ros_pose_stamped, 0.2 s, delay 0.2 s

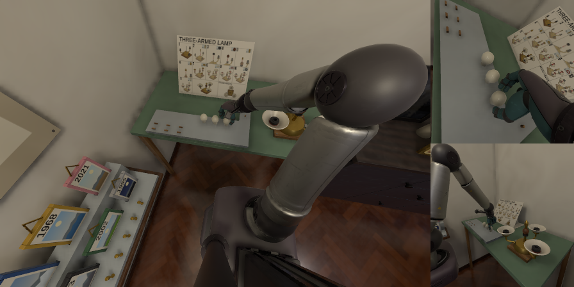R 490 172 845, 0 0 -100, 68 73 0, 44, tips 15 17 124, 24 76 125, 6 76 125, -10 40 66, -21 39 59. Base. Camera 8 164 1427, 49 7 -87, 14 -99 0
pose: {position: {x: 0.4900, y: 0.1724, z: 0.8447}, orientation: {x: -0.367, y: -0.930, z: -0.001, w: 0.001}}
gripper: {position: 0.0438}
thumb: {thumb_x: 0.0150, thumb_y: 0.0175, thumb_z: 0.1240}
index: {index_x: 0.0241, index_y: 0.0762, index_z: 0.1253}
middle: {middle_x: 0.0060, middle_y: 0.0764, middle_z: 0.1249}
ring: {ring_x: -0.0101, ring_y: 0.0400, ring_z: 0.0663}
little: {little_x: -0.0214, little_y: 0.0385, little_z: 0.0592}
base: {forward: 0.0000, left: 0.0000, turn_left: 0.000}

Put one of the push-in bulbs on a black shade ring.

pose: {position: {x: 0.4900, y: 0.1720, z: 0.8396}, orientation: {x: -0.367, y: -0.930, z: -0.001, w: 0.001}}
gripper: {position: 0.0318}
thumb: {thumb_x: 0.0150, thumb_y: 0.0226, thumb_z: 0.1240}
index: {index_x: 0.0241, index_y: 0.0682, index_z: 0.1253}
middle: {middle_x: 0.0060, middle_y: 0.0700, middle_z: 0.1249}
ring: {ring_x: -0.0103, ring_y: 0.0401, ring_z: 0.0659}
little: {little_x: -0.0208, little_y: 0.0385, little_z: 0.0587}
base: {forward: 0.0001, left: 0.0001, turn_left: 0.000}
